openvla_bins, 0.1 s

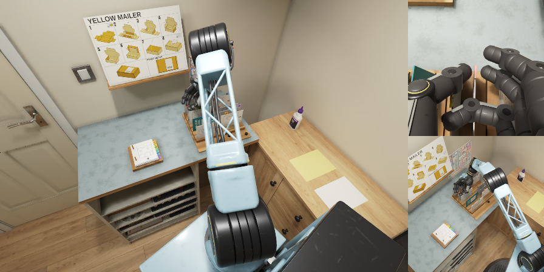R -83 -179 1159, -61 66 43, -34 -71 61, 12, tips 0 -18 176, 30 19 178, 0 17 178, -30 -25 119. Camera 906, 0 -65 -76

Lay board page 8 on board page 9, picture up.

128 129 129 128 128 128 20 128 128 128 128 128 128 128 128 128 128 128 128
